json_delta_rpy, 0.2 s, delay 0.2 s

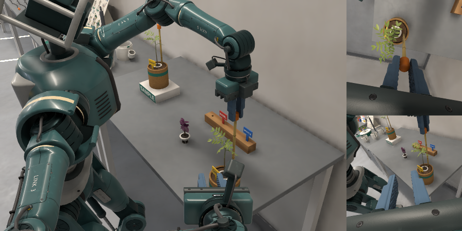R 379 -387 1186, 3 94 -33, 100 -5 -5, 24. L 494 -82 1123, 1 0 -100, 87 49 1, 17. Base. Camera 305 -865 1675, 2 82 -57, 100 -6 -5

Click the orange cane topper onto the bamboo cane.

{"left": {"position": {"x": 0.8, "y": 0.4, "z": -11.5}, "grip": 0.00}}
